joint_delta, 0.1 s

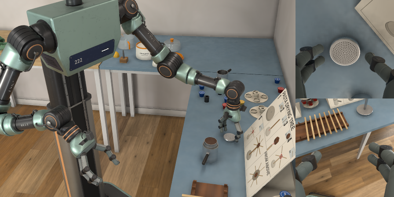R joints -22 32 136 20 -59 103, 460 -261 235, 75 15 -64, 20 -98 0, 83, tips 0 -51 145, 12 50 147, -12 50 147. L joints 27 20 56 17 -85 151, 538 413 29, -1 0 -100, 95 -31 -1, 72, tips 0 45 145, 12 -44 146, -12 -44 147. Torso joints 829. Base. Camera 1151 -768 999, -60 62 -51, 74 67 -4

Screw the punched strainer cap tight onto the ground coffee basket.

R500500500500500500501t500500500i500500500m500500500 L508494468494525494487t500492500i500510500m500510500 B500500500
